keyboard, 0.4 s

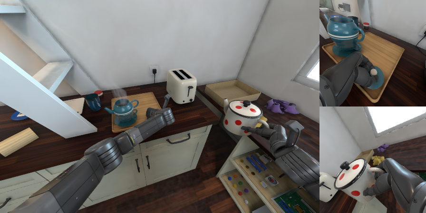R 401 387 357, -29 44 85, 94 -4 35, 21, tips 16 2 126, 21 42 62, 6 33 89, -11 65 121, -34 78 112. L -27 525 600, 20 71 68, 96 0 -29, 9, tips 15 -29 124, 15 -62 125, 6 -44 74, -10 -40 65, -22 -39 59. Base. Head 0 38. Camera 561, 0 62 79, 100 0 0

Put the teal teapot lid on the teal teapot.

R> x15 L> r16 s1 x9 thumb 1 -8 -3 index 1 5 -2 middle 0 0 -2 ring 0 0 -4 little 1 -1 -3
